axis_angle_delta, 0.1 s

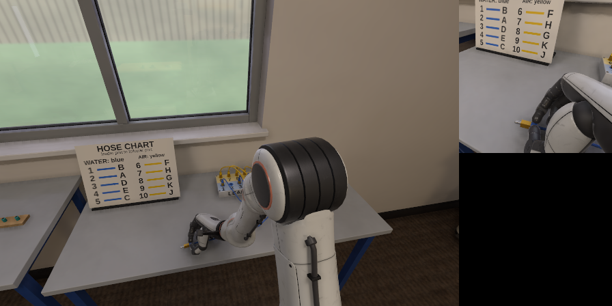R 530 203 20, -6 53 -85, 99 11 0, 0, tips 24 51 155, 26 78 158, 9 62 98, -14 58 88, -31 57 80. Base. Camera 29 141 774, 82 -15 -56, -18 -98 0

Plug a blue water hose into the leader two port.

position: 0.1 0.1 1.8; rotation: -0.15 0.56 0.81 0.1; gripper: 0.0; thumb: 0.1 1.0 -0.5; index: 0.2 -1.1 -0.6; middle: 0.0 0.0 -0.2; ring: 0.0 0.1 -0.3; little: 0.1 0.0 -0.2
base: 0.0 0.0 0.0
